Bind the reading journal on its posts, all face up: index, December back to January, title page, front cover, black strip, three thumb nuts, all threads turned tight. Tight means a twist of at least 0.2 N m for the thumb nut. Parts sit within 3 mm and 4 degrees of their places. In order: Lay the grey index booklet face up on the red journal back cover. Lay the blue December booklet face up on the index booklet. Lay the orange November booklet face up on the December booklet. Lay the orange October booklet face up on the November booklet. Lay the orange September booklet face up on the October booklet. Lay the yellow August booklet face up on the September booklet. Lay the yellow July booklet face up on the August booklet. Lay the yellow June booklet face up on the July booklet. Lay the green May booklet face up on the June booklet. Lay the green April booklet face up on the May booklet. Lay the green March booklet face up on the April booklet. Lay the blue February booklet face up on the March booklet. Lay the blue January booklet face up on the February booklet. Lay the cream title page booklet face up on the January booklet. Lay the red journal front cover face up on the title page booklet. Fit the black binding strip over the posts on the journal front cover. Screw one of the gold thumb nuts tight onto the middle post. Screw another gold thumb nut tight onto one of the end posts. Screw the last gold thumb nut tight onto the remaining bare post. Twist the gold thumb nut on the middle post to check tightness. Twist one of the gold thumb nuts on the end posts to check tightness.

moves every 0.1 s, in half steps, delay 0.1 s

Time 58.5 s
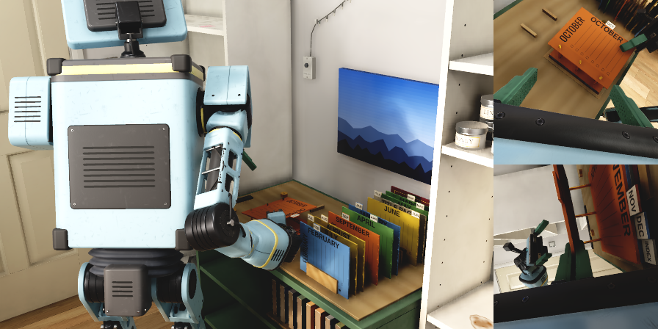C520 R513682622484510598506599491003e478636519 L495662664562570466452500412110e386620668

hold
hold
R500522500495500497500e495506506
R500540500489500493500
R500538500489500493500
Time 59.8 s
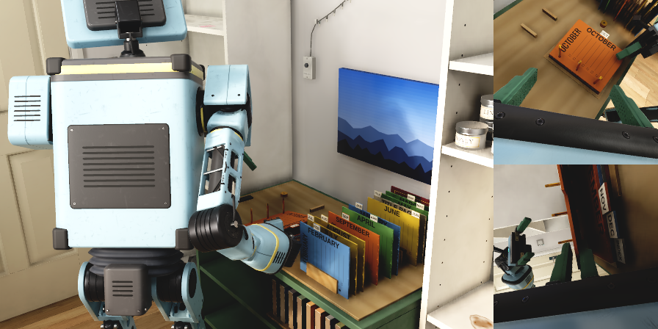C520 R508689620475518595511598485012e482636518 L495662664562570466452500412110e386620668

R441498460495464506500e529476480
R438486442496468499500
R440470423497470490500
R458450413498468482500
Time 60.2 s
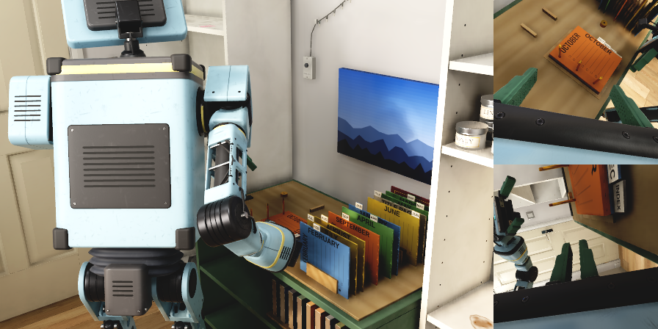C520 R494685605451522584518597485012e485626512 L495662664562570466452500412110e386620668

R484436409500464475500e515410460
R510426413501462470500e513412467
R532424423500464468500e488442483
R552428433502466466500e473480496
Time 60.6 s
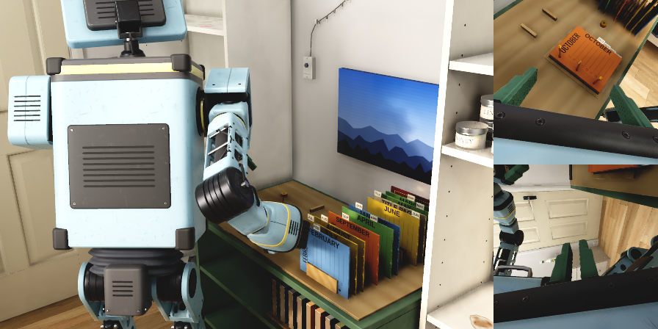C520 R498669587437536569543590493012e486608505 L495662664562570466452500412110e386620668

R567430441503466463500e478510505
R581438451503468463500e496532508
R590446459502470461500e526534509
R597454469504474461500e553514502
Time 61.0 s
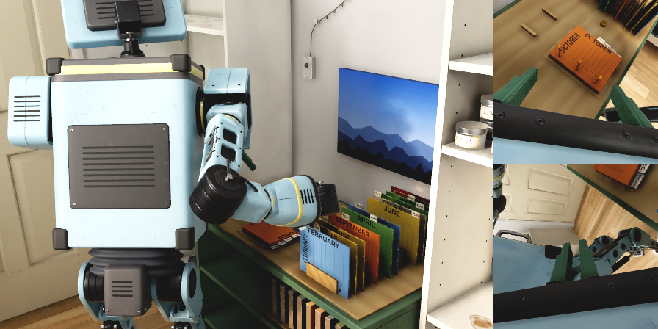C520 R513657577435551556565576506012e485612506 L495662664562570466452500412110e386620668

R602464478504476459500e571494499
R605472486505476456500e571492500
R607480493507476456500
R605490500508478458500
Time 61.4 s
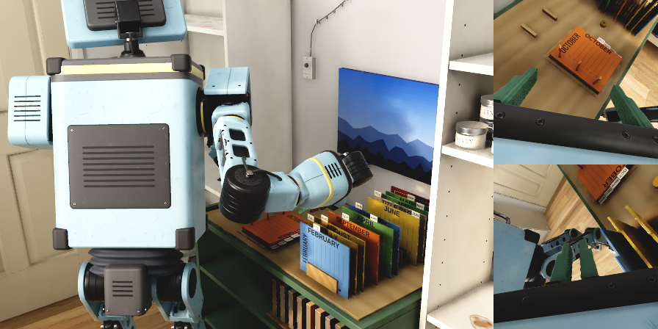C520 R538651573446571546584548524012e501610506 L495662664562570466452500412110e386620668

R606496502508478458500
R601506502506476458500
R593514502503476457500e548516518
R587520498503474457500e539514517
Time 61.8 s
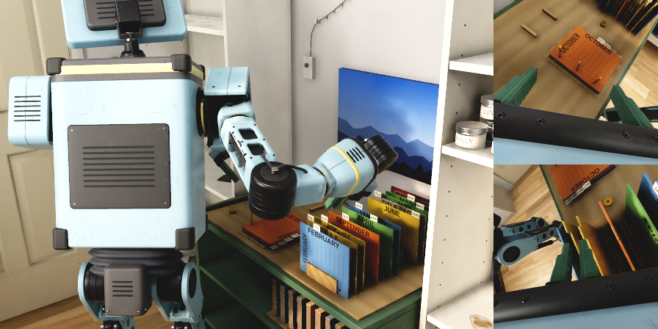C520 R557652574461582541589523539012e514611509 L495662664562570466452500412110e386620668

R577524490500474460500e530510514
R559526488498476467500e519504509
R542522487498480475500e510504505
R520512491498490486500
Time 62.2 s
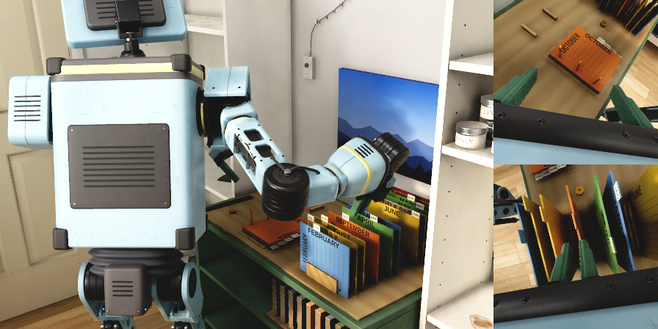C520 R571657571475590535583501556012e519613512 L495662664562570466452500412110e386620668

hold
R500502500500500500500
hold
R500500500
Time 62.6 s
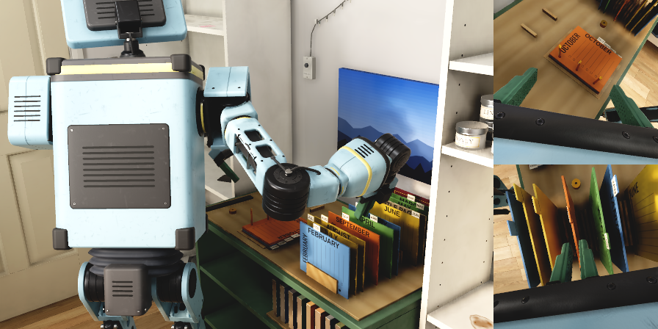C520 R571657571476591535583500556012e519613512 L495662664562570466452500412110e386620668

R500502500
R500520500
R500540500
R499558498
R499566498
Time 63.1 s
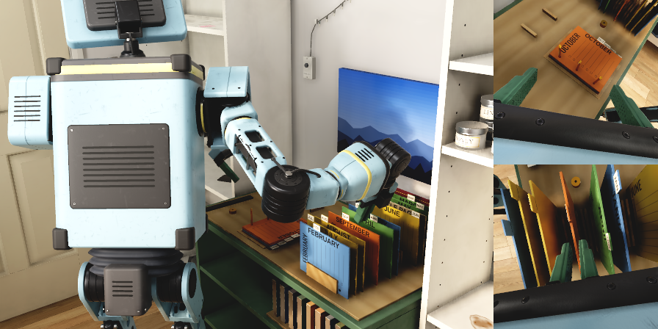C520 R571665571476591535583501556012e518616512 L495662664562570466452500412110e386620668

R500554500
R500536500
R500518500
hold
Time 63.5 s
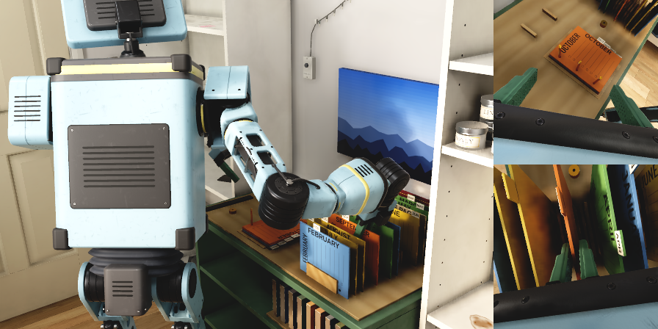C520 R571674571476591535583501556012e517619514 L495662664562570466452500412110e386620668

hold
R500500500500500500488
hold
hold
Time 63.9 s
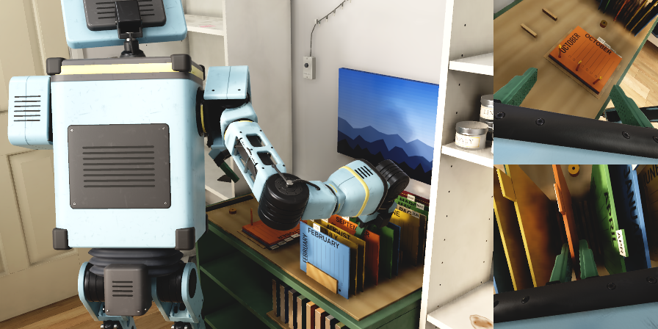C520 R571674571476591535583501556004e518619514 L495662664562570466452500412110e386620668

hold
R497500505
R479498532
R463498556e490516503
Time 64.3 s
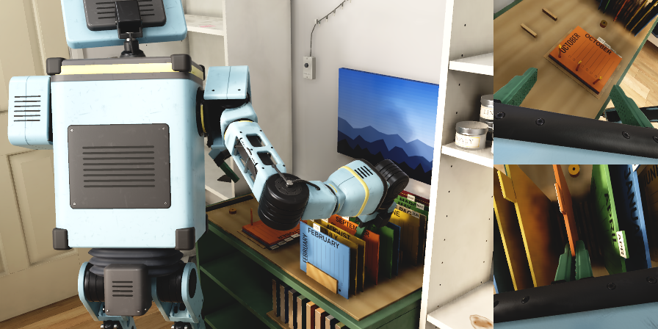C520 R569674573476591535583501556003e517620514 L495662664562570466452500412110e386620668

R472498543e490516503
R490498516502500499500
hold
hold
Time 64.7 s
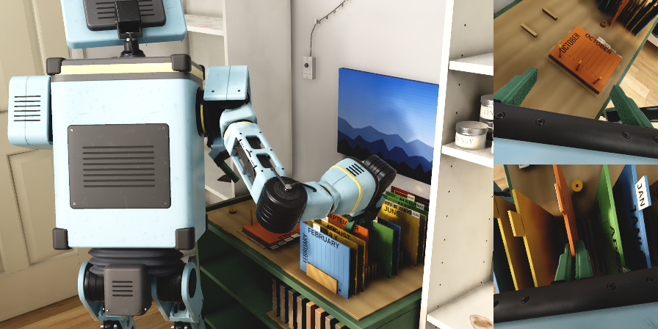C520 R566674579476591535583500556003e516622514 L495662664562570466452500412110e386620668

hold
hold
R500500500500500500510
R500500500500500500509
hold
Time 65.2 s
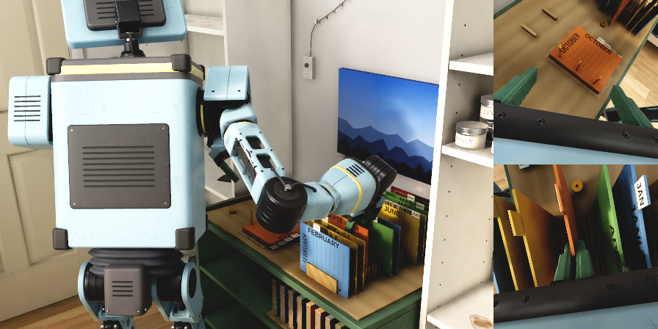C520 R566674579476591535583501556013e517622514 L495662664562570466452500412110e386620668

hold
R510500484
R528502457
R533502452
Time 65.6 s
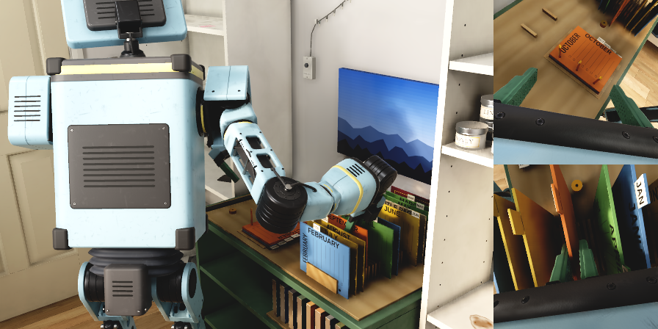C520 R568674575476591535583501556012e517621514 L495662664562570466452500412110e386620668

R520500471
R507500489500500500488
hold
hold
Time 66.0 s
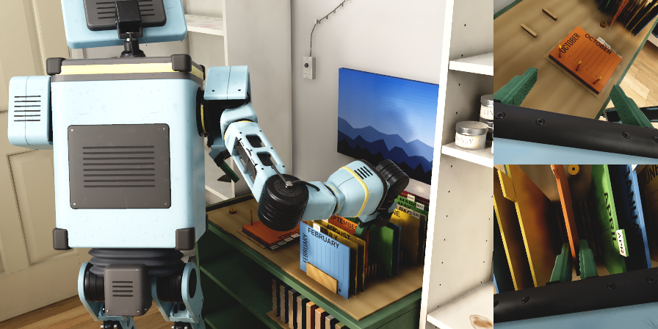C520 R571674571476590535583500556004e517620514 L495662664562570466452500412110e386620668

hold
hold
Re504480492
Re511462488
R500498500e511460488
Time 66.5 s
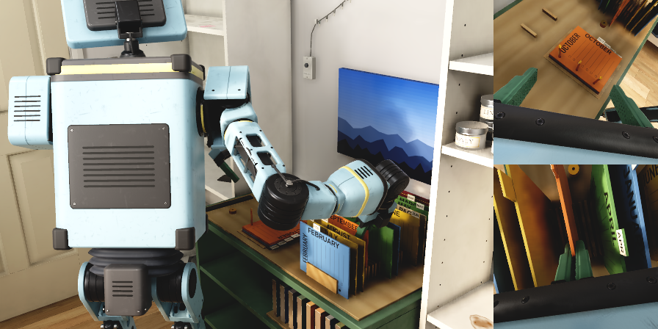C520 R571674571476590535583500556003e518616512 L495662664562570466452500412110e386620668

R499478504e501488496
R496450508e493518504
R488418521507500502500e494522506
R477396534513500508500e500502500
